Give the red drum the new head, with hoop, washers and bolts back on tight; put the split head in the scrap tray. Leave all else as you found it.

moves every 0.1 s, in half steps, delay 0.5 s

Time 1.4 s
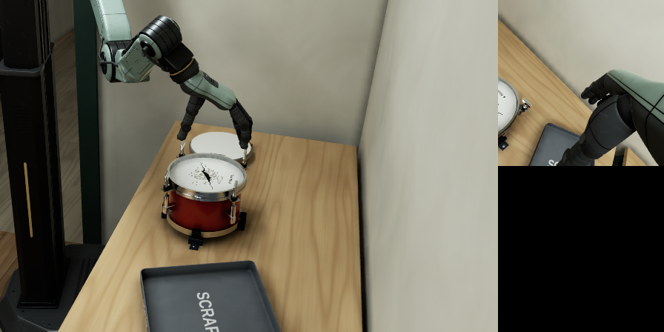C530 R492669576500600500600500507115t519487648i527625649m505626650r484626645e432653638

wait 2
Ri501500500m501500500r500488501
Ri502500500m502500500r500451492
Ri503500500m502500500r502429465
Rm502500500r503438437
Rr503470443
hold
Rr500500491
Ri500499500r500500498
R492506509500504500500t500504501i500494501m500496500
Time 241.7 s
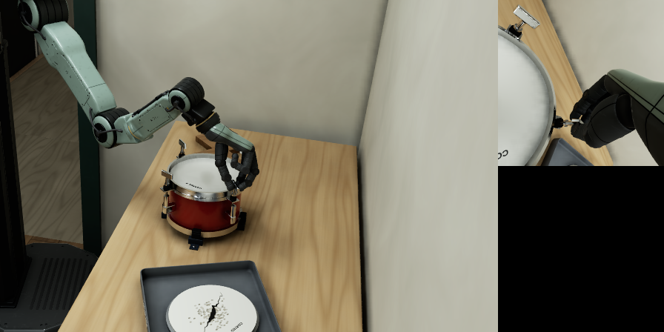C530 R509716603509592462598498519003t519545648i531564650m508571649r486551567e422712660

R500504503
R499508501501500501500
hold
hold
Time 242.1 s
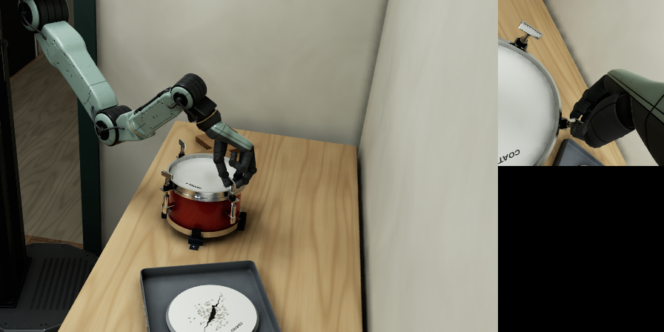C530 R506716606502596472598504519003t520545648i531565650m508570648r486551567e424708659

hold
R503504500498500493500
R508506500497500486500
R508504500495500485500
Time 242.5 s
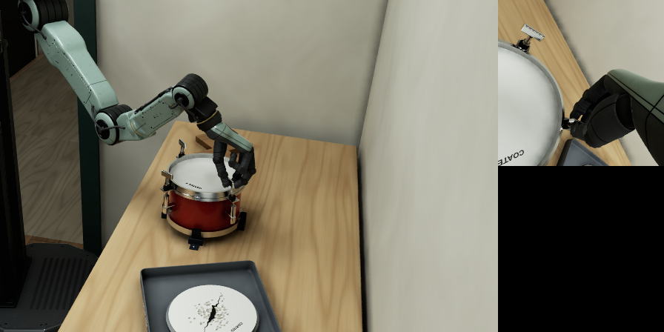C530 R506717607501596473598505519004t520544648i531565650m508570648r486551567e425708658

R508502500497500486500
R508502500498500496500
R507502498502500504500t502508497i497490496
hold
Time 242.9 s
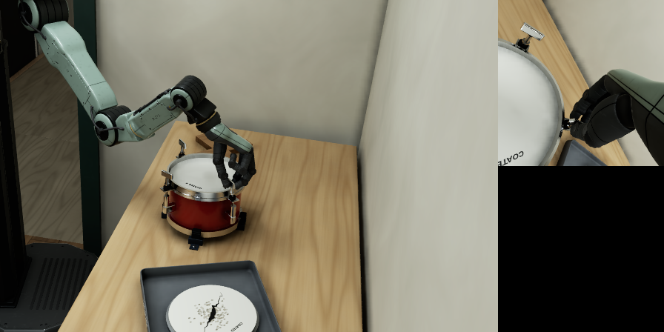C530 R507717606504596472598501519003t520545648i531565650m508570648r486551567e424709659

R504502498499500501500t502510497i498492497
hold
R501502499
hold
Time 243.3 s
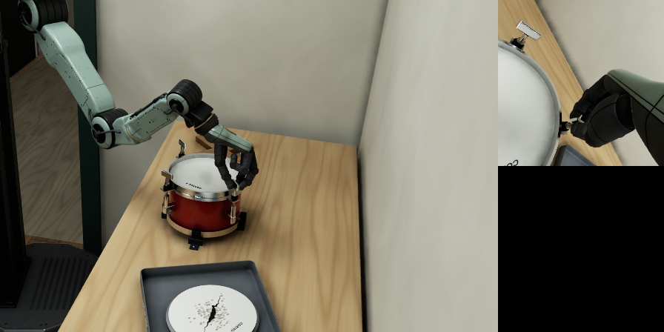C530 R509717606510595471598495519003t520546648i531565650m508571649r486551567e422712660

hold
Rt501506499i499496499m500499500
R503500497t500500499i499500500m500499500
Rt500499500i500501500m500501500
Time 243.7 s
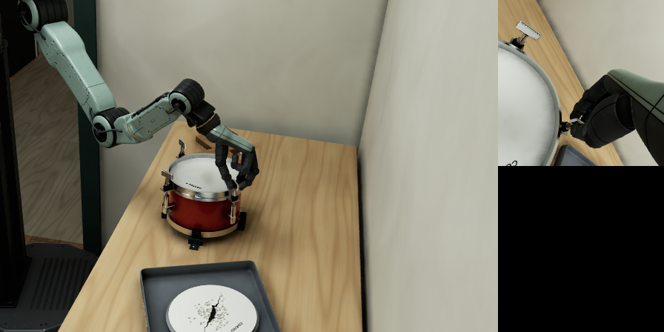C530 R509717606509595471598497519003t520545648i531564650m508570649r486551567e422711660

R501498499
R501492499t500499500i500501500m500502500
R500484500i500502500m500502500
R500476500t500496500i500505500m500505500r500500501
R500472500t500492500i500512500m500509500r500498506
R500482500t500489500i500515500m500512501r500497509
Rt500488500i500515500m500513501r500498509
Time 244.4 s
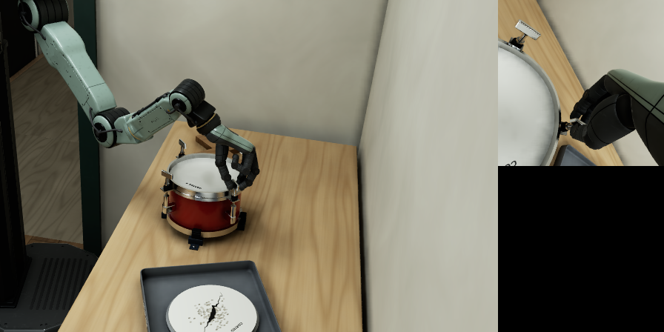C530 R509717606509595471598497519006t520542648i531565650m508571649r486551567e423711660

Rm500508501r500499507
Ri500505500m500503500
R499498501m500499500
R499492501m500498500r500500501e500492500
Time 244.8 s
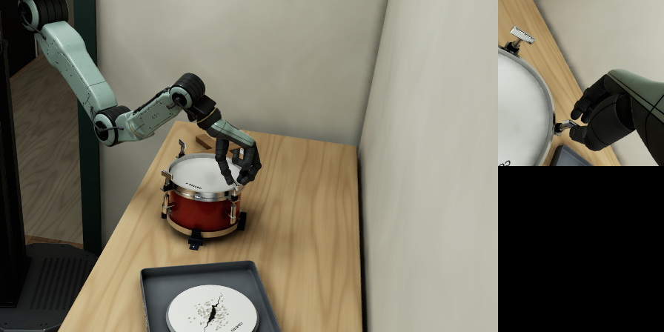C530 R509713606509595471598497519015t520539648i531570650m508576649r486551568e424709659

R500480500e500478500
R500464500e500464500
R500452500e501454499
R500444500e503450497
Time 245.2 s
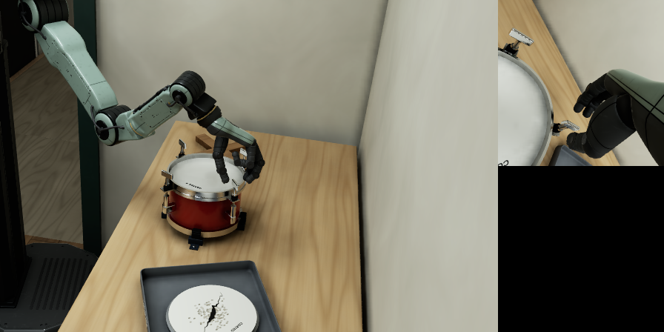C530 R509712606509595471598497519039t520528648i531585650m508588650r486548578e424708658

R500450500e503452497
R500458500e500458500
R500460500e500458500
R499458501e500458500
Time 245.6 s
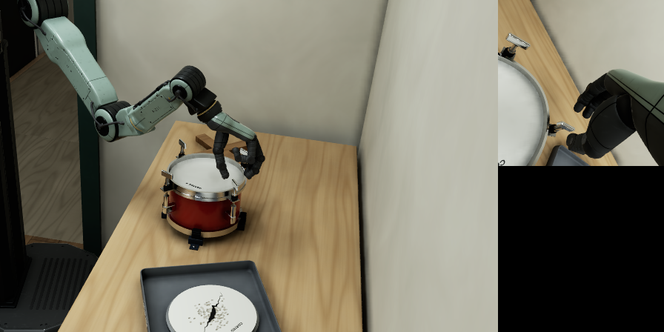C530 R509708606509595471598497519039t520527648i531586650m508586650r486548579e424704658

R499458501e500458500
R500460500e500458500
R500460500e500458500
R500466500e499462501
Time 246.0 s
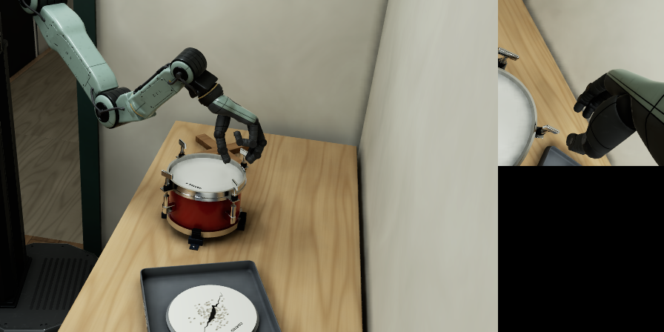C530 R509696606509595471598497519039t520527648i531586650m508586650r486548579e425693658

R500478500e497472503
hold
hold
hold
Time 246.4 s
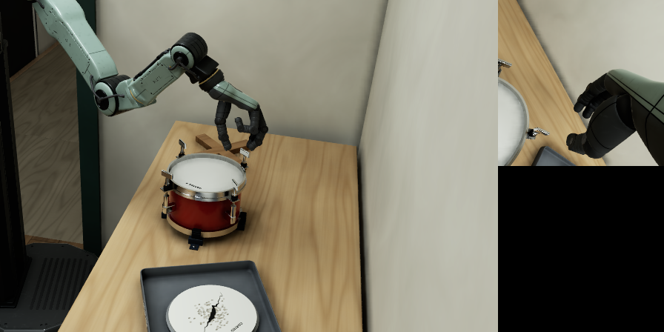C530 R509687606509595471598497519039t520527648i531586650m508586650r486548579e424684658

hold
hold
R501514501507502501500
R501532501513504504500
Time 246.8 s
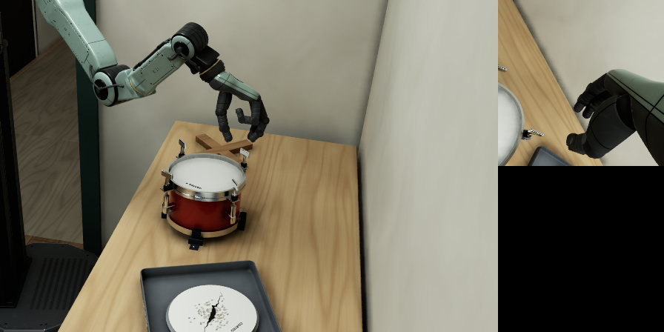C530 R509682606509595471598497519039t520527648i531586650m508586650r486548579e424678658

R501548499517504505500
R503556497521504507500
R503558497523506505500
R503554500521506504500
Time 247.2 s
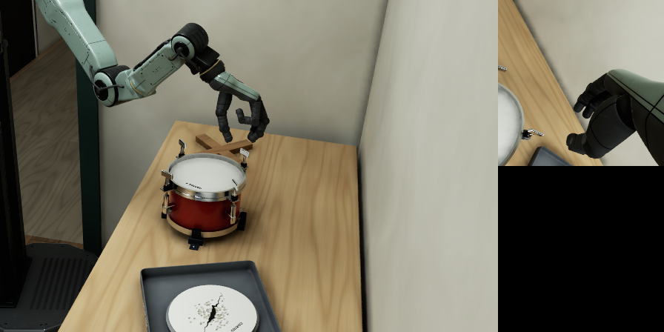C530 R509682606509595471598497519039t520527648i531586650m508586650r486548579e424678658

R501556501520506505500
R503558500518504504500
R504558501510502501500
R504552501503502500500
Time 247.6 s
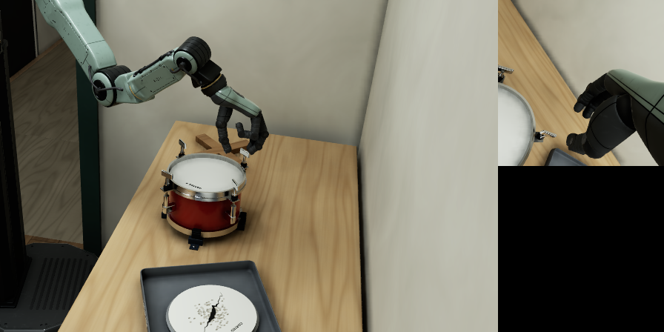C530 R510692606504598483599499516039t520527648i531586650m508586650r486548579e423678657

R504544504
R503532503500500500500
R501516501
R500504500
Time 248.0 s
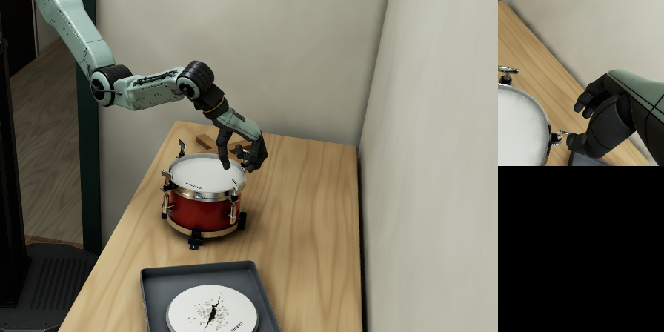C530 R510705607500600499599500512039t520527648i531586650m508586650r486548579e423677655

hold
hold
R515500519
R532500533
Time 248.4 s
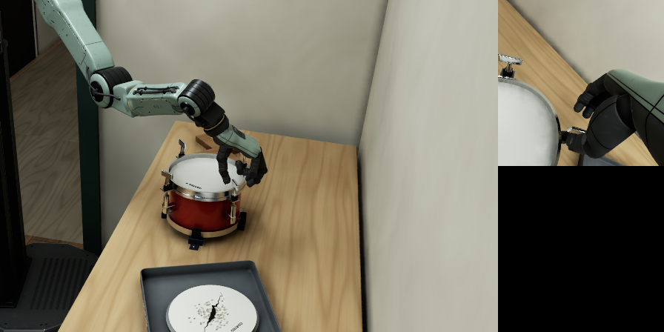C530 R511715607500600500599500511039t520527648i531586650m508586650r486548579e422679657

R544500523
R551500502
R542500474
R523500456t499504500
